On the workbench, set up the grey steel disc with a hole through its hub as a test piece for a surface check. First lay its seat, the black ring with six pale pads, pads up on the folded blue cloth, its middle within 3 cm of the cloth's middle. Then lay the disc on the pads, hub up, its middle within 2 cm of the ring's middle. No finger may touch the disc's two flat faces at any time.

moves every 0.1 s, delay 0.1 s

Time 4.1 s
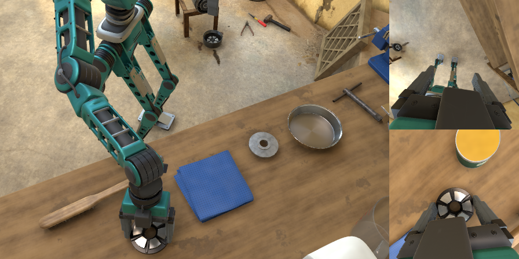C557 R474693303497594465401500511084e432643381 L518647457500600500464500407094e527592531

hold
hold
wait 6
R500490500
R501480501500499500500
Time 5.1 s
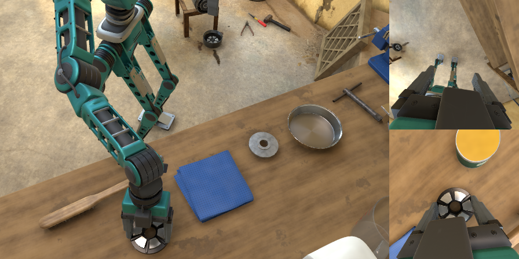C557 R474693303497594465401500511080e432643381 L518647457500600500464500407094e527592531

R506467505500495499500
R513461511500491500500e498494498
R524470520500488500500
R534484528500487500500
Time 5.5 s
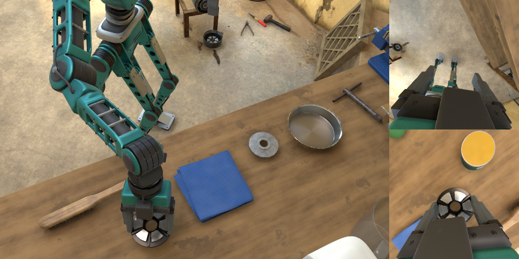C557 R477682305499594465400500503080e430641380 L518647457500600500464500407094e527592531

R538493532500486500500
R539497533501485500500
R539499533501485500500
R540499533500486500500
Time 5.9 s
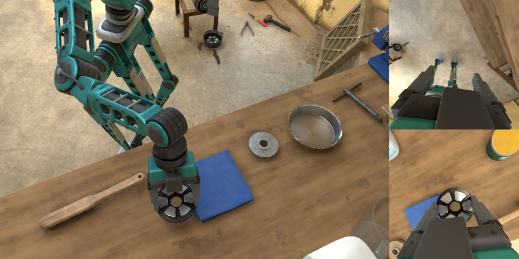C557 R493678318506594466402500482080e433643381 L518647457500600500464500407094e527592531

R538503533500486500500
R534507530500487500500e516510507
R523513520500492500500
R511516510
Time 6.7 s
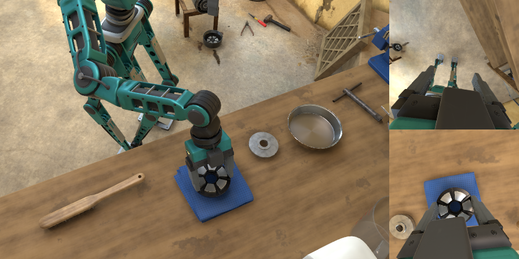C557 R512685334514594469409500460080e441648384 L518647457500600500464500407094e527592531

R499501500
R499504500
R500506500
R500505500
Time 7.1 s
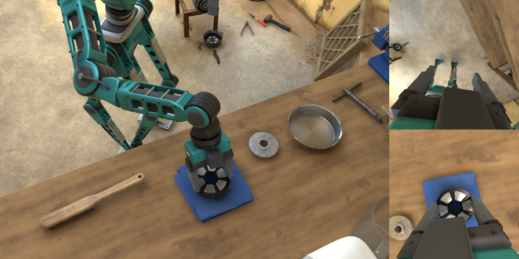C557 R512687334514594469408500460080e440649384 L518647457500600500464500407094e527592531

R499503501
hold
hold
R500498500
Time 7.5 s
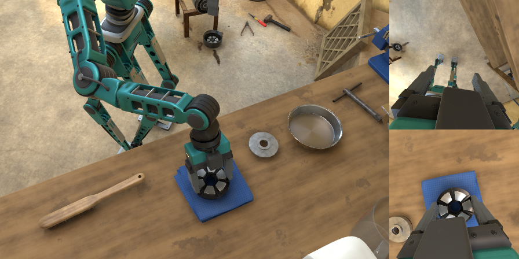C557 R512688334514594469408500460080e440650385 L518647457500600500464500407094e527592531

hold
R500500500500500500514
hold
hold
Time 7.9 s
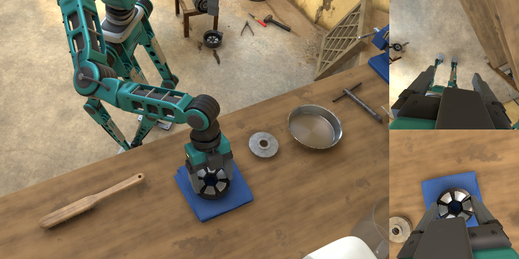C557 R512688334514594469408500460080e440649385 L518647457500600500464500407094e527592531

hold
hold
hold
hold
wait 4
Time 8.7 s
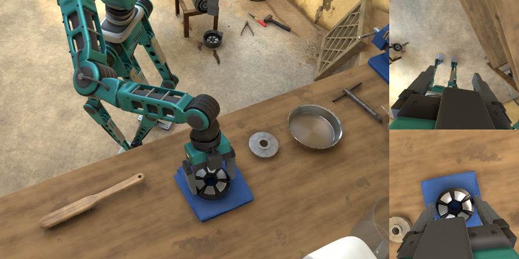C557 R512688334514594469408500460094e440649385 L518647457500600500464500407094e527592531

R500501501
hold
R500500500
hold
R500498500
R500489500
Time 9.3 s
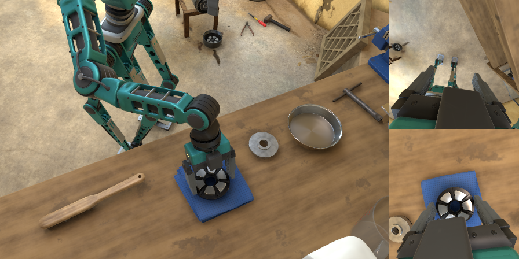C557 R512688334514594469408500460094e440650385 L518647457500600500464500407094e527592531

R502479501
R510473508
R520474516501500500500
R530484524502500501500
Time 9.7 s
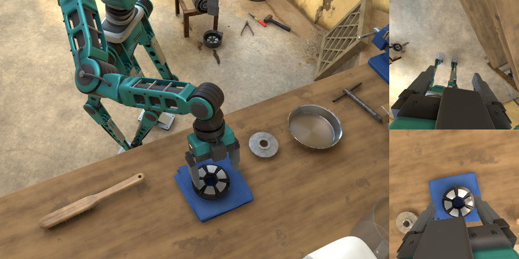C557 R515679337514594469408500460094e442647384 L518647457500600500464500407094e527592531

R536495529502500501500
R539499530502500501500
R539500530
R539500531501500500500e532488515
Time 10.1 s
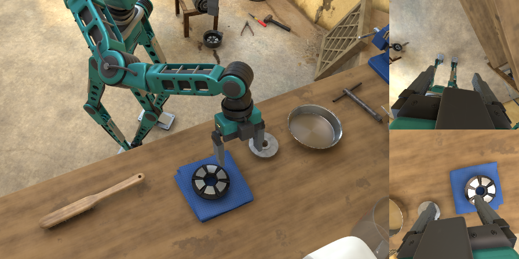C557 R531677349512595472408500460094e456644389 L518647457500600500464500407094e527592530

R538502530502500500500e531486517
R533511526502500501500e529490520
R528522522e525498521
R517525513
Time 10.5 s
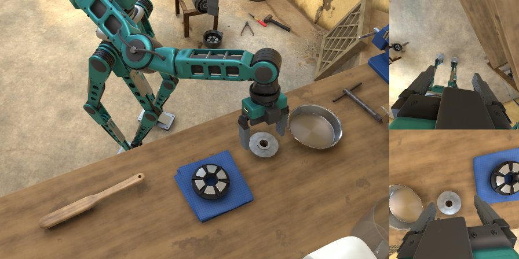C557 R546680361511596474408500460094e470639397 L518647457500600500464500407094e527592531

R507522505
R501514501
hold
hold
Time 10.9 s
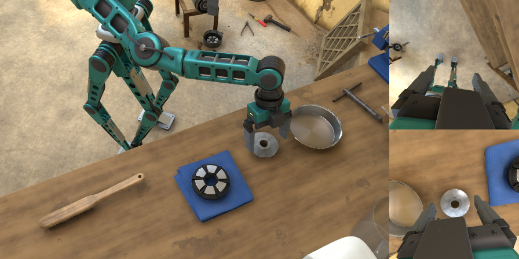C557 R550688364511596474408500460094e474641401 L518647457500600500464500407094e527592531

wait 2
R500500500
R500504500501500500500
R500510500
R500515500
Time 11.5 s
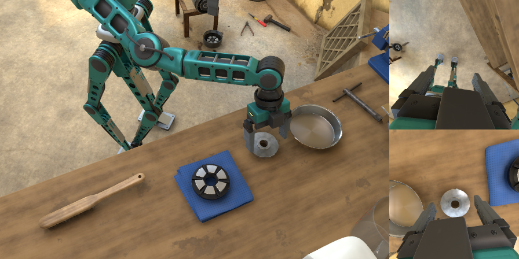C557 R549689364511596475408500460094e474641401 L518647457500600500464500407094e527592531

R500517500
R500513500
R500506500
hold
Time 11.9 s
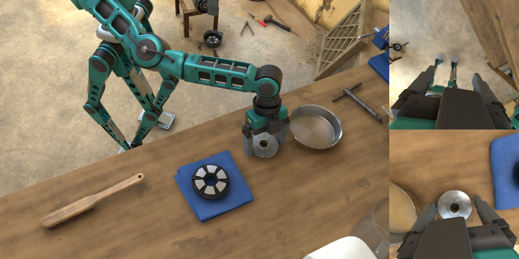C557 R549695364511596475408500460094e474643402 L518647457500600500464500407094e527592531

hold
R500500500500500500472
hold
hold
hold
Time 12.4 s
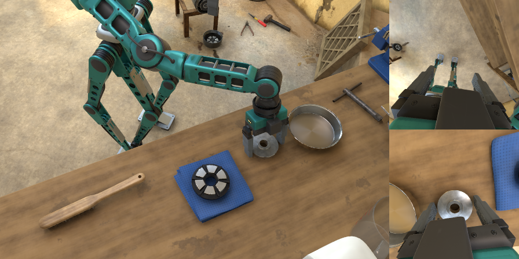C557 R550695364511596475408500460087e474643402 L518647457500600500464500407094e527592531

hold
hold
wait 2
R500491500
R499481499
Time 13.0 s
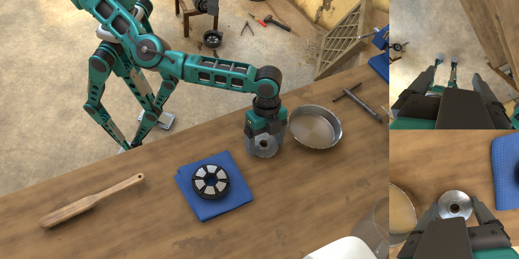C557 R549695364511596475408500460082e474643402 L518647457500600500464500407094e527592531

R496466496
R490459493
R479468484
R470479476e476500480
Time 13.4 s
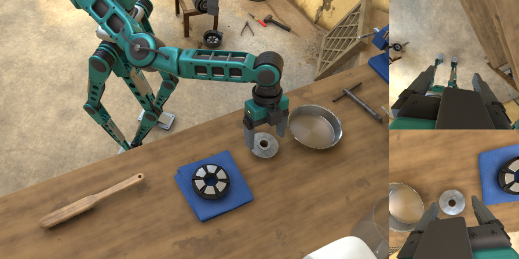C557 R546681361512596475409501460082e472639398 L518647457500600500464500407094e527592531

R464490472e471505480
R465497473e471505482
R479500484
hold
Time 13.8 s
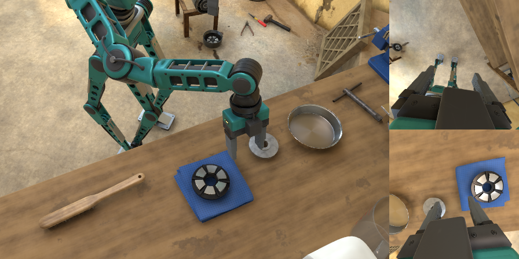C557 R532677350511596475408500460066e460640390 L518647457500600500464500407094e527592531

hold
R507502505500500500528
R515504511
R524506518
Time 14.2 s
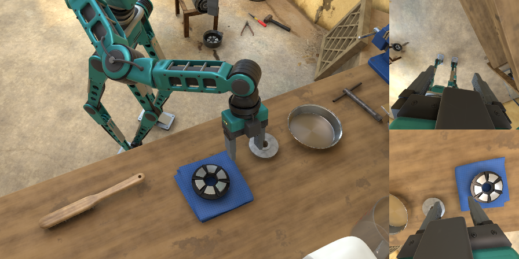C557 R533677351512596475409501460068e459641389 L518647457500600500464500407094e527592531

R530508522
R530513523
R527517521499500500500
R519519514
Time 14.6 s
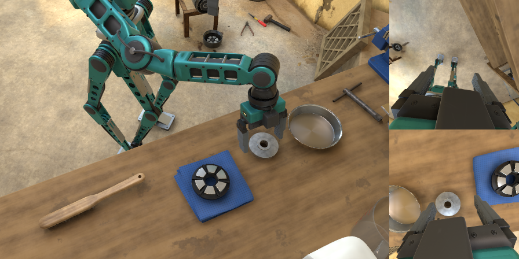C557 R546682361511596475409500460094e469639396 L518647457500600500464500407094e527592531

R510517507
R503510502
hold
hold
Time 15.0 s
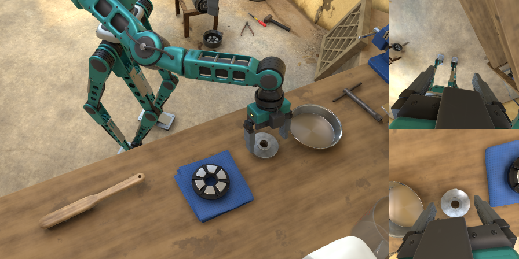C557 R550688363511596475409500460094e474640401 L518647457500600500464500407094e527592531

R499507500
R499515500
R499518500500500501500
R500515501
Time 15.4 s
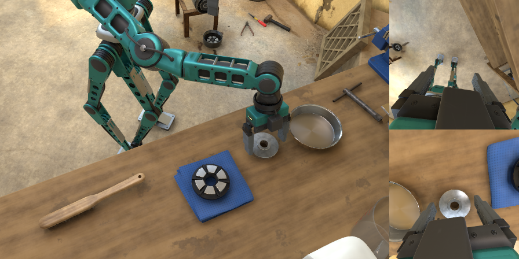C557 R549692363511596475409500460094e474642401 L518647457500600500464500407094e527592531

R501509501
R500503499
hold
R500499500500500500472
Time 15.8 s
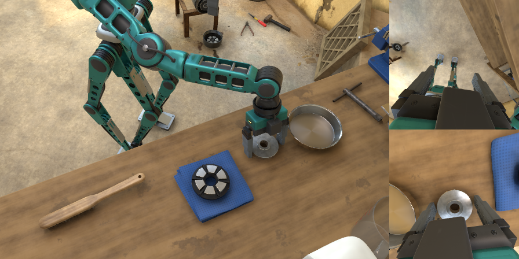C557 R549695363511596475409499460094e474643403 L518647457500600500464500407094e527592531

hold
R500500500
hold
hold
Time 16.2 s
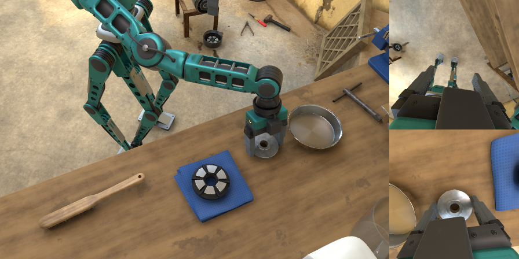C557 R549695364511596475409499459082e474643403 L518647457500600500464500407094e527592531

hold
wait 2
R500491500
R499481499
R497467497500500499500
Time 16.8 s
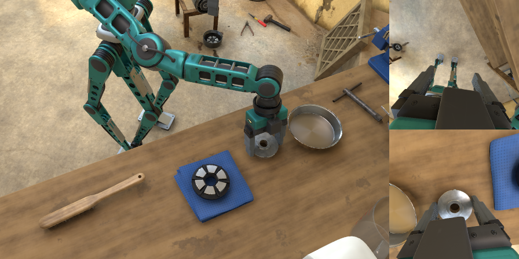C557 R549694363510596475409499460082e474642402 L518647457500600500464500407094e527592531

R490459493e490492488
R479464485
R470475477
R463487472
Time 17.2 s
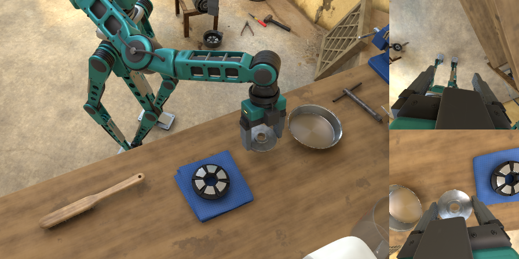C557 R543679358511596475409500460082e470639397 L518647457500600500464500407094e527592531

R461495470
R461498469
R461499470
R462502471
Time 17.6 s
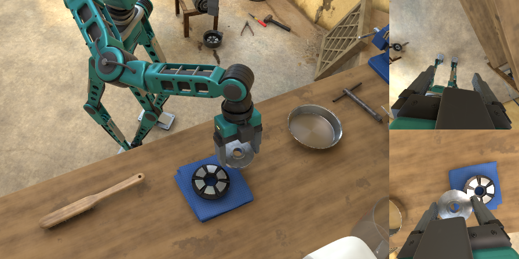C557 R526677345511596475409500460082e455640387 L518647457500600500464500407094e527592531

R464505473
R475510481e480505495
R486514490500500500500e490508499
R494510496
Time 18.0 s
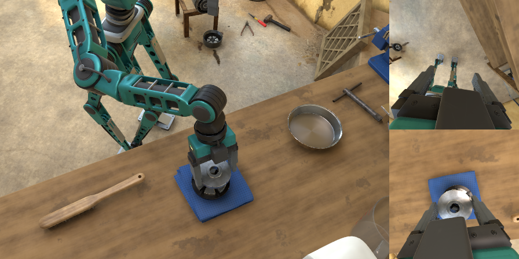C557 R513681335511596475409500459082e443641383 L518647457500600500464500407094e527592531

hold
hold
hold
hold
hold
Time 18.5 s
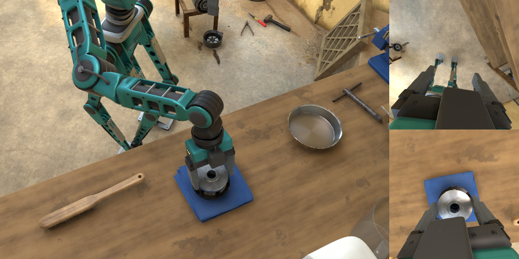C557 R512683334511596475409500460082e442643383 L518647457500600500464500407094e527592531

hold
R501498501
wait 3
R499501500
R499504500
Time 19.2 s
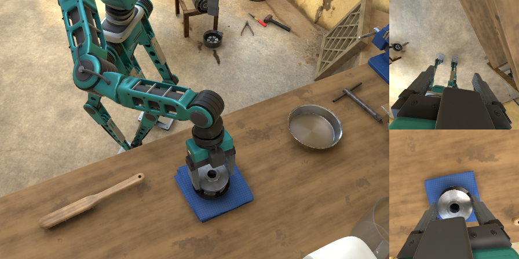C557 R512683335511596475409500459082e442643383 L518647457500600500464500407094e527592531

R499506501
R500506501
hold
hold
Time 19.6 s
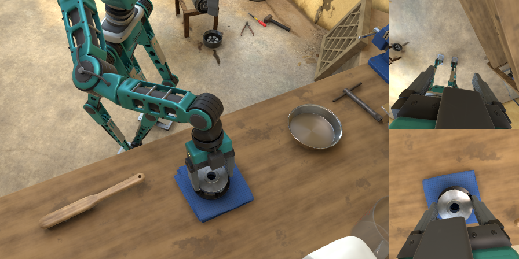C557 R512686335511596475409500460082e442644383 L518647457500600500464500407094e527592531

hold
hold
R500500500500500499512
hold
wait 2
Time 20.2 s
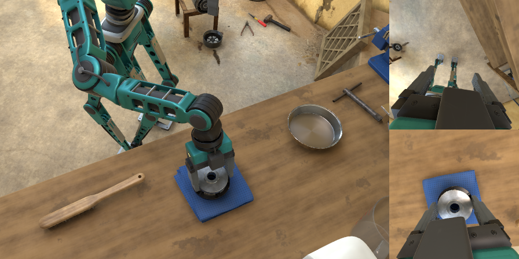C557 R512686335512596475409500460082e442644383 L518647457500600500464500407094e527592531

hold
hold
hold
hold
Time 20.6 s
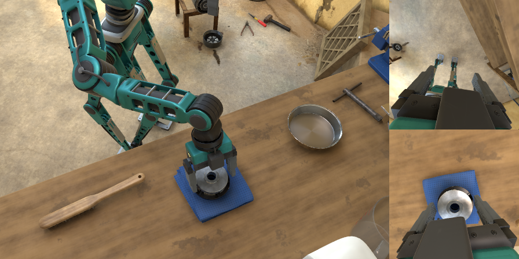C557 R512686335512596475409500460094e442644383 L518647457500600500464500407094e527592531

R500494500
R499482500
R497469503
R494459508
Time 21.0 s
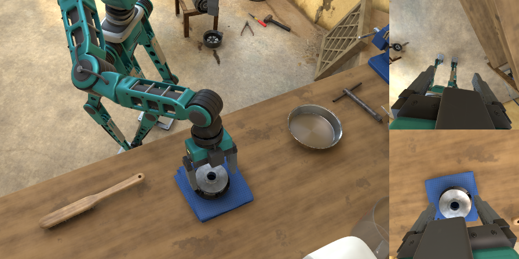C557 R512680335512596475409501460094e442643383 L518647457500600500464500407094e527592531

R488456516
R480461525
R478471527
R481480523
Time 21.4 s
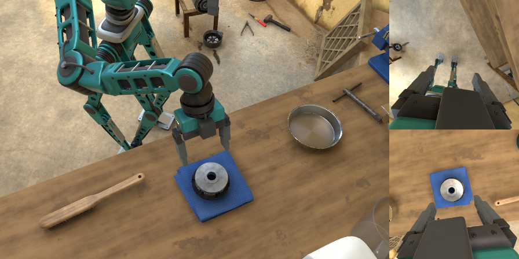C557 R505662343512596474409501459094e436638380 L518647457500600500464500407094e527592531

R488489515501500501500
R495497507
R499500502
hold
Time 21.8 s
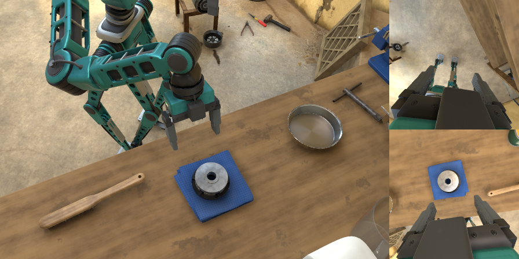C557 R501658348511596475409500459094e430636379 L518647457500600500464500407094e527592531

hold
hold
hold
hold
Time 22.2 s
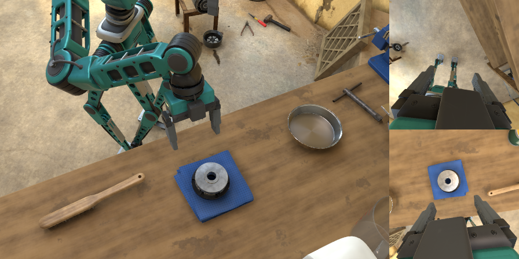C557 R501658349511596475409500459094e430636379 L518647457500600500464500407094e527592531

hold
hold
